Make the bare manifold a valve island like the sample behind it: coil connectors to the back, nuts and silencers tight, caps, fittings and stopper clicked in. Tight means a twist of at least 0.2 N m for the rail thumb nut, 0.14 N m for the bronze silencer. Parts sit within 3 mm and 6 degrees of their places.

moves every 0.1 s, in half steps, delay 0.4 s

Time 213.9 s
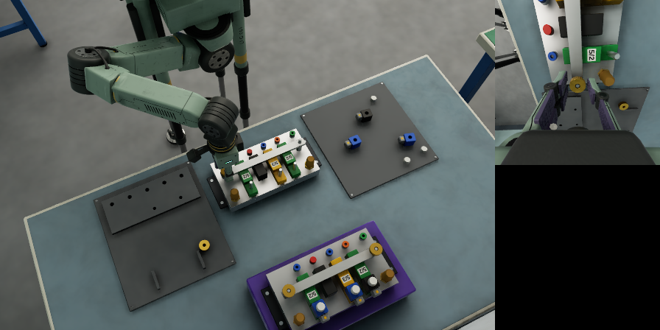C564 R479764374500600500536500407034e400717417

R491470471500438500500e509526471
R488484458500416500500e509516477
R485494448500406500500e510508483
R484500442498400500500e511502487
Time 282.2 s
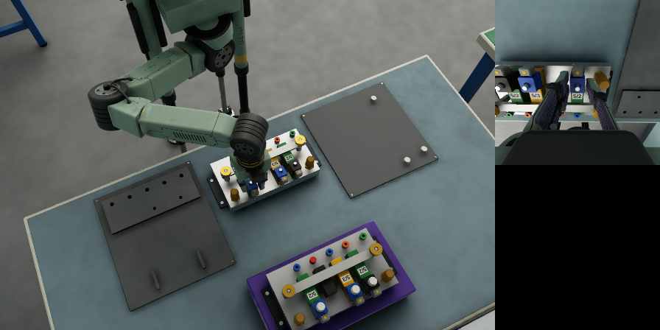C564 R495766365500600500410500457030e413726398

R581484520
R606492528
R617498531
R619500531e598474470
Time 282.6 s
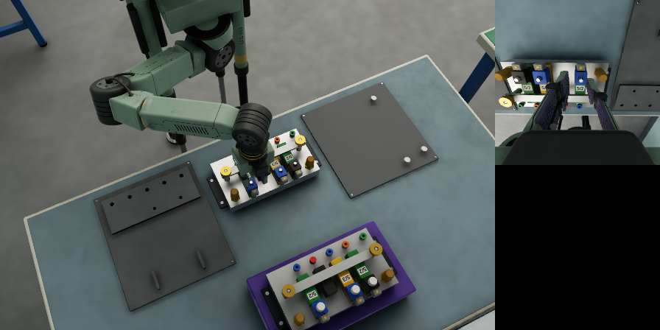C564 R500758366500600500410500457030e418721397

R621500531
R618500529
R622500530e614516470
R621502531e618520478
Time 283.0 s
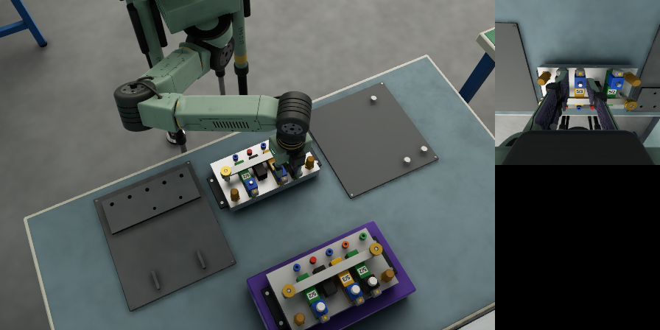C564 R524757373500600500410500457030e438716390

R623506532
R618510529
R621514531
R618522529
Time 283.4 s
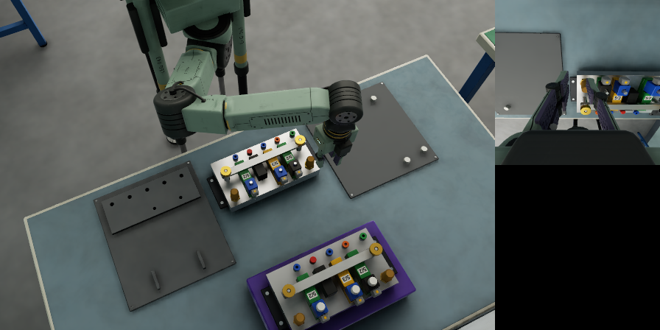C564 R550757379500600501410500457030e462716384

R616530530
R612538529
R607554526
R592564521
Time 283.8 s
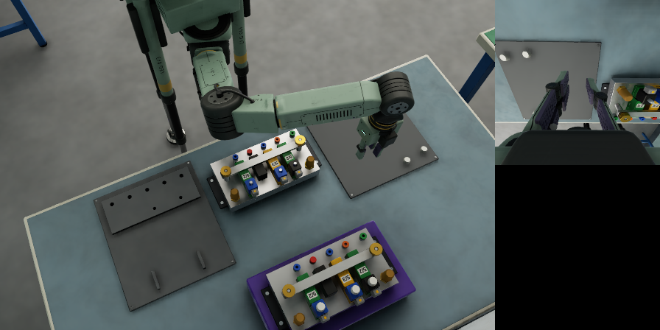C564 R578760387499600501410500457030e487718387

R561562514
R532554507
R512536499
R501518498
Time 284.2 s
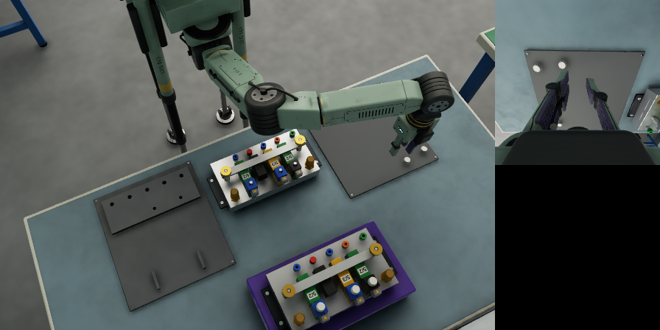C564 R598770392499600501410500457030e509724393

R500506498
hold
hold
R500510500
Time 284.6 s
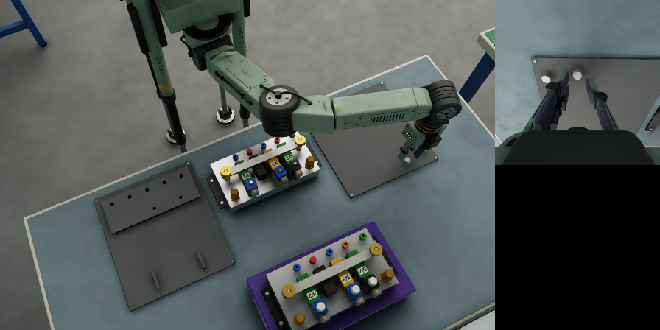C564 R602778393500600500410500457030e512729394

R500520500
R500524498
R500520498
R500514500
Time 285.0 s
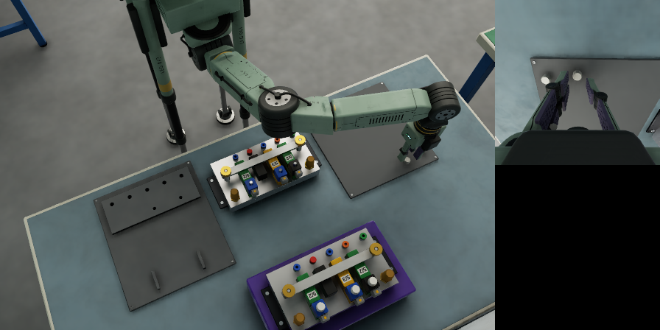C564 R602779392500600500410500457030e512729393

R502508500
R502504500
hold
R500500500500500500469
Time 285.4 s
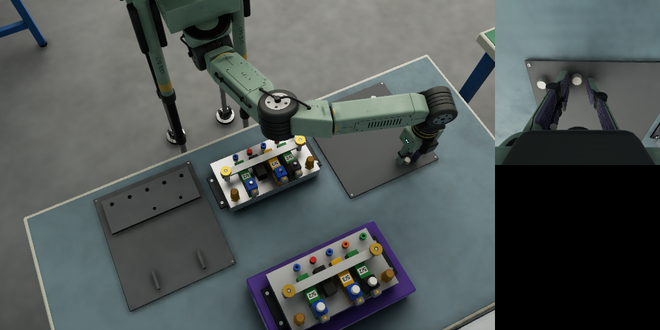C564 R602783392500600500410500457030e512731392

hold
hold
hold
hold
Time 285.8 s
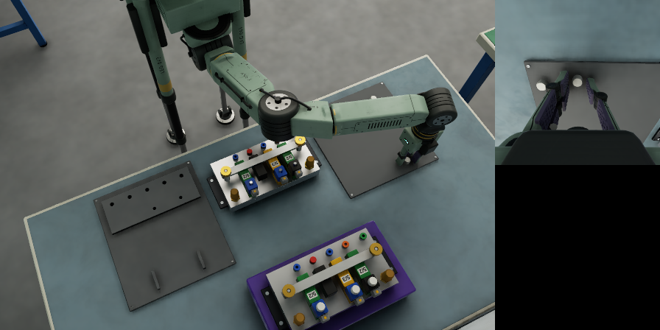C564 R602784392500600500410500457028e512731392

hold
hold
hold
R500486500
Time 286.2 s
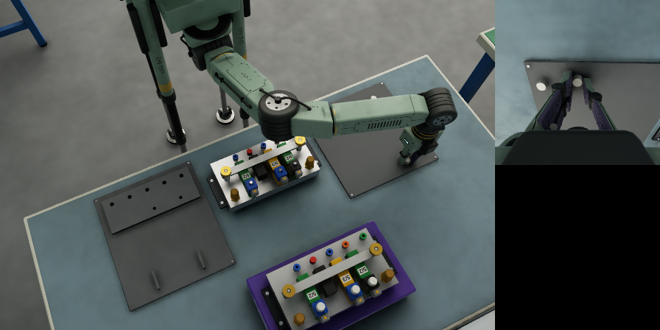C564 R602784392500600500410500457017e512731392

R498470500
R490454500
R477444497
R449436492
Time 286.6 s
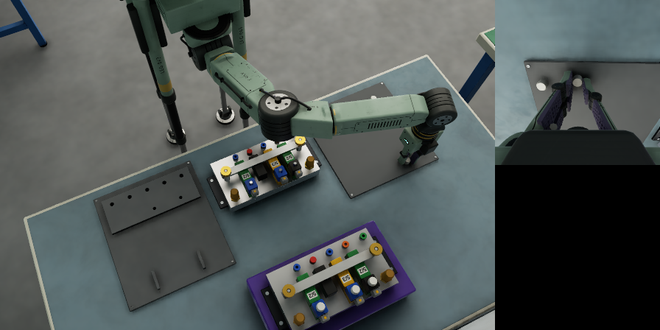C564 R602783392500600500410500457017e512731393

R421432486
R401440483
R391450483
R385464483e392470479
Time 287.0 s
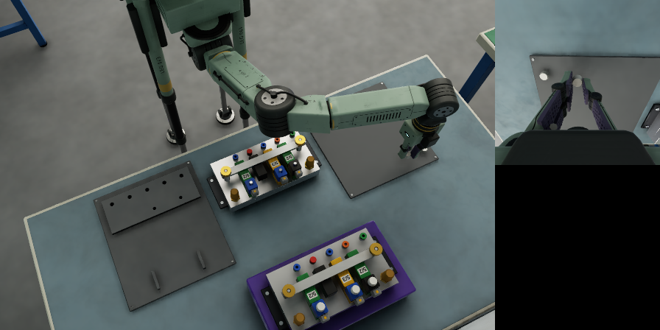C564 R594770391501600499410500457017e507725392

R380470482
R382476481
R382482481
R380488482
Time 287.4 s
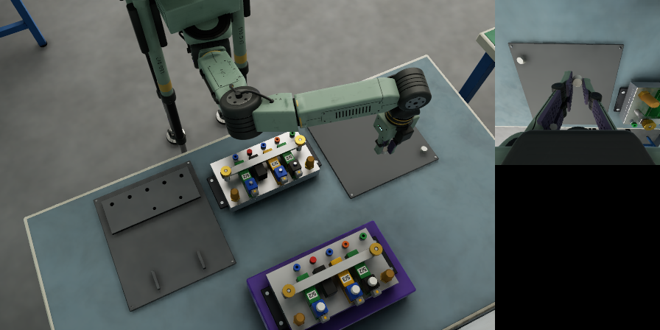C564 R574760388501600499410501457017e485718386

R378494482
R380500482
R391504483
R414512486
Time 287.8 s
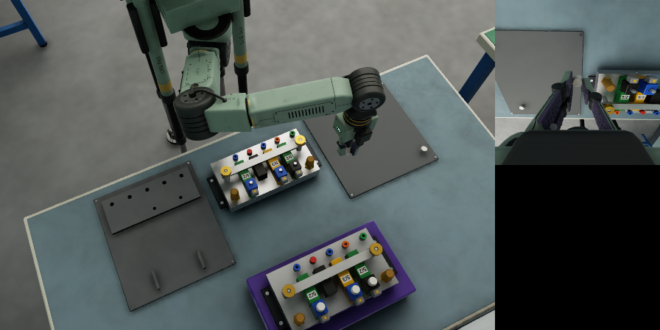C564 R549756384501600499410501457017e460716385

R442518491
R470520495
R491512498e493500504
R500506500
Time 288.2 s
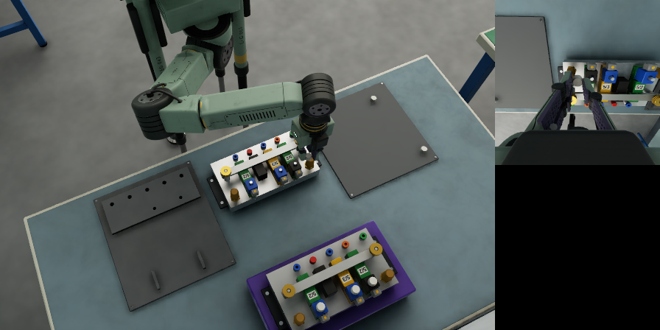C564 R526757381501600500410501457017e439720387

hold
hold
hold
hold
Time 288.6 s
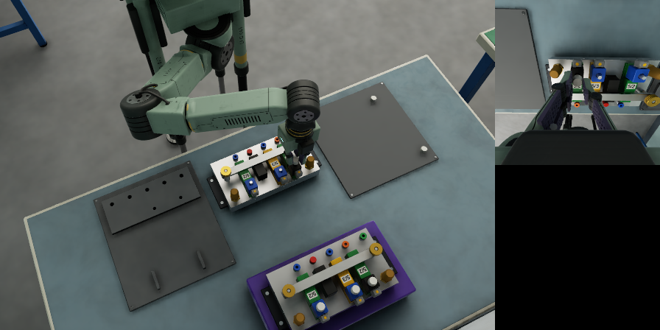C564 R523760380500600500410500457017e435721388

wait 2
R500504500
R500508500
R500510500
R500512500
R500514500
R500516500
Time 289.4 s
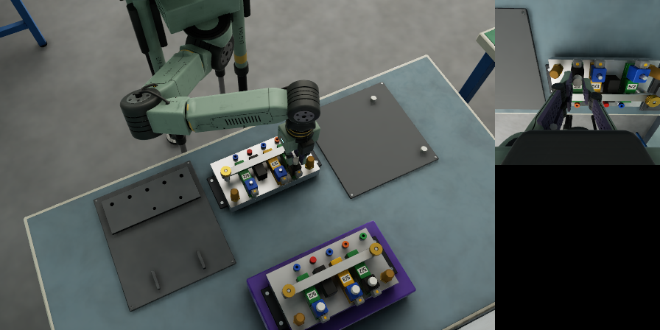C564 R523761380500600500410500457017e435721388

hold
hold
hold
R500508500
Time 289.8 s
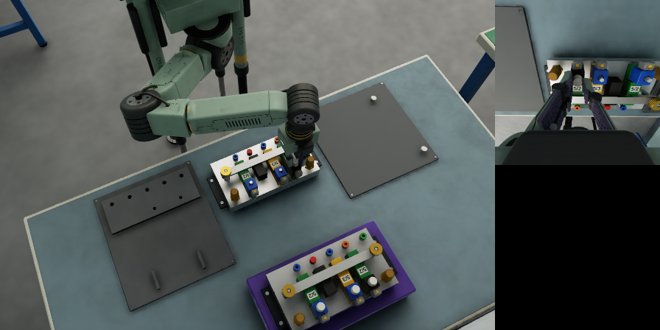C564 R523764380500600500410500457017e435723388

R500514500500500502500
R500516500
R500518500
hold
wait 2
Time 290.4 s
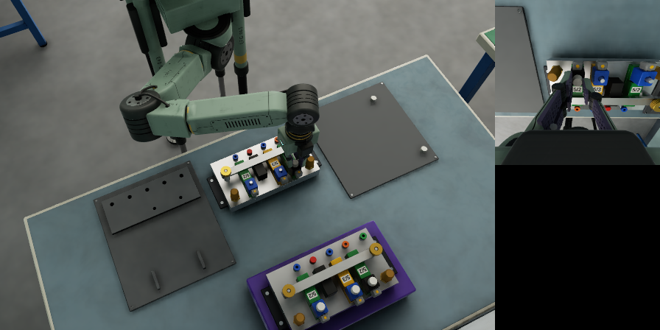C564 R523764380500600499410500457017e435723387

R500510500
R500506500
R500500500
R500496500
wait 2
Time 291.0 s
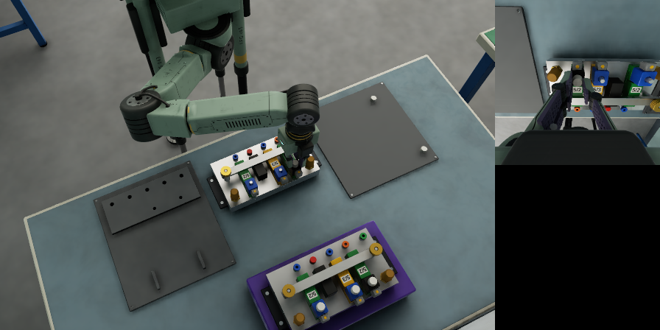C564 R523764380500600500410500457017e435723387

hold
R500496500500500500510
R500496500500500500508
hold
hold
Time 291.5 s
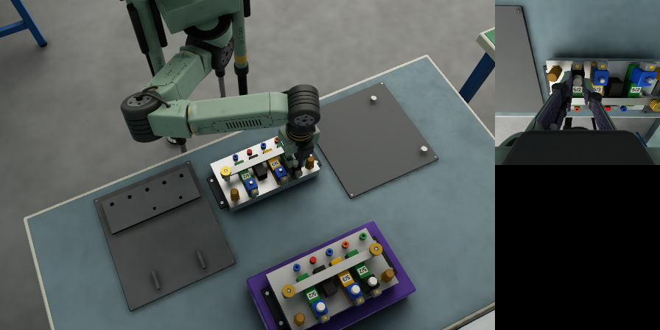C564 R523764380500600500410500457017e435723387

hold
hold
R500494500
R500486500
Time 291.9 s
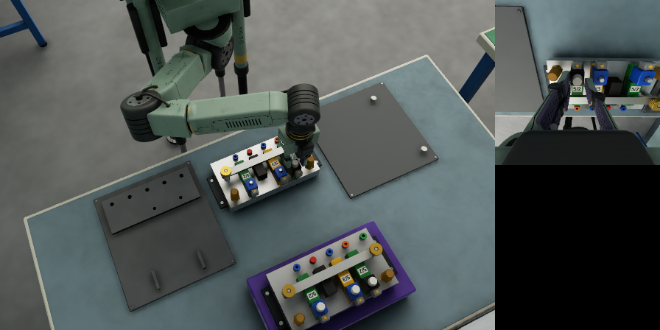C564 R523763380500600500410500457025e435722387

R500478500
R504474501500500500505
R522474505
R546476512
R576484519
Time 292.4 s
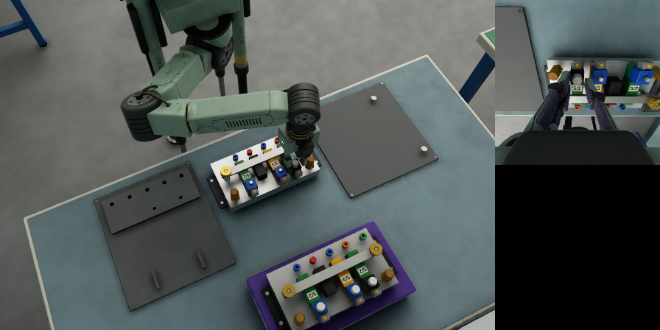C564 R523760380500600500410500457025e436721388

R602492523
R617498525e609480492
R622500526e613484497
R622502528e614490503
